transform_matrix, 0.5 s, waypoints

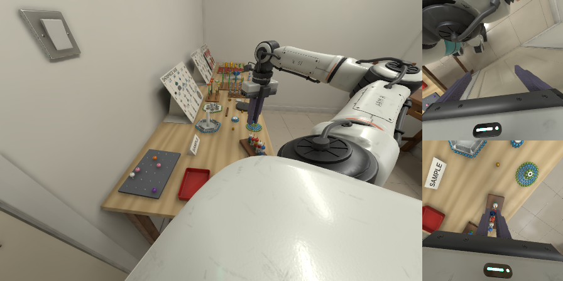R 229 -634 152, 0 1 -100, -66 -75 -1, 17. L 194 285 290, 0 0 -100, 0 100 0, 128. Base. Head -60 39. Camera 112 -74 486, 39 -67 -63, -87 -50 0
right matrix: 0.753 -0.658 0.003 0.229 -0.658 -0.753 0.006 -0.634 -0.002 -0.006 -1.000 0.152; gripper: 0.017
left matrix: -1.000 0.000 0.000 0.194 0.000 1.000 -0.001 0.285 0.000 -0.001 -1.000 0.290; gripper: 0.128
base: 0.000 0.000 0.000
head: -1.045 0.688

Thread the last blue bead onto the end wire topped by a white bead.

right matrix: 0.752 -0.659 0.000 0.221 -0.659 -0.752 0.003 -0.641 -0.002 -0.003 -1.000 0.141; gripper: 0.014
left matrix: -1.000 0.000 0.000 0.195 0.000 1.000 0.000 0.285 0.000 0.000 -1.000 0.290
